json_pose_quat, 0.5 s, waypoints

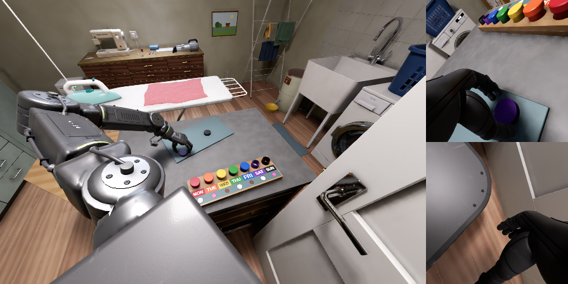R 41 -260 356, -48 -8 -87, 87 -2 -48, 81, tips 13 -10 103, 18 89 104, 3 90 105, -11 90 102, -24 88 86. L 295 503 811, 0 0 -100, -79 62 0, 48, tips 12 -9 105, 20 -69 105, 5 -69 105, -8 -34 55, -18 -33 50. Base. Head 48 47. Camera 104 61 1364, 46 51 -73, 74 -67 0
{"right": {"position": [0.041, -0.260, 0.356], "rotation": [0.147, -0.684, -0.683, 0.208], "gripper": 0.081, "thumb": [0.013, -0.010, 0.103], "index": [0.018, 0.089, 0.104], "middle": [0.003, 0.090, 0.105], "ring": [-0.011, 0.090, 0.102], "little": [-0.024, 0.088, 0.086]}, "left": {"position": [0.295, 0.503, 0.811], "rotation": [0.003, 0.436, -0.900, 0.001], "gripper": 0.048, "thumb": [0.012, -0.009, 0.105], "index": [0.020, -0.069, 0.105], "middle": [0.005, -0.069, 0.105], "ring": [-0.008, -0.034, 0.055], "little": [-0.018, -0.033, 0.050]}, "base": [0.000, 0.000, 0.000], "head": [0.840, 0.817]}

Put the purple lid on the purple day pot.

{"left": {"position": [0.295, 0.502, 0.800], "rotation": [0.002, 0.436, -0.900, 0.000], "gripper": 0.036, "thumb": [0.012, -0.017, 0.105], "index": [0.020, -0.064, 0.105], "middle": [0.005, -0.064, 0.105], "little": [-0.018, -0.033, 0.049]}}
